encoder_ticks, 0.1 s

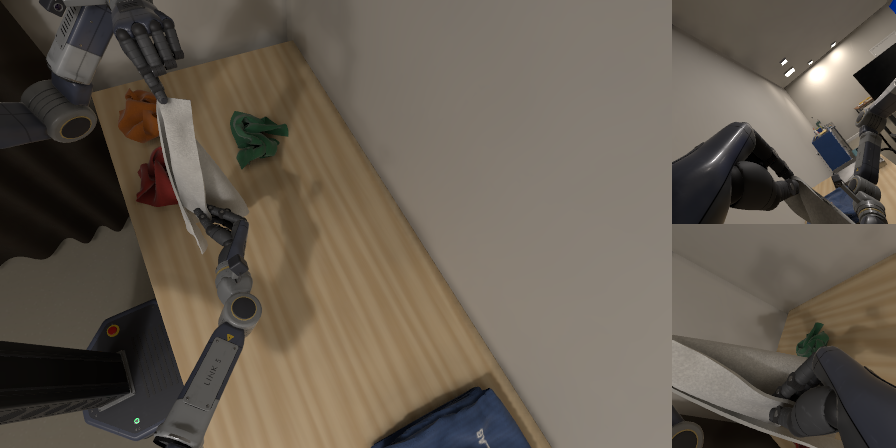R joints 37 71 -108 77 -2 34 171, 492 58 304, -44 90 0, 86 42 -30, 0, tips 15 36 126, 22 50 126, 3 52 126, -12 47 121, -28 49 109. L joints 28 65 -16 70 112 -97 -48, 513 130 546, 2 -77 -64, -1 64 -77, 0, tips 17 -39 126, 16 -54 126, 7 -45 63, -10 -43 56, -22 -42 51. Torso joints 722. Base. Camera 536 -308 950, 27 32 -91, 88 -46 10
2465,2853,815,2926,2022,2434,3994,0,15,36,126,22,50,126,3,52,126,-12,47,121,-28,49,109,2368,2790,1867,2841,3321,945,1500,0,17,-39,126,16,-54,126,7,-45,63,-10,-43,56,-22,-42,51,722,0,0,2048

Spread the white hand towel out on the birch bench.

2465,2853,814,2927,2023,2433,3993,0,16,54,120,21,43,123,4,48,124,-12,47,121,-28,49,109,2368,2790,1867,2841,3321,945,1501,0,16,-55,120,19,-38,121,7,-45,63,-10,-43,56,-22,-42,51,722,0,0,2048
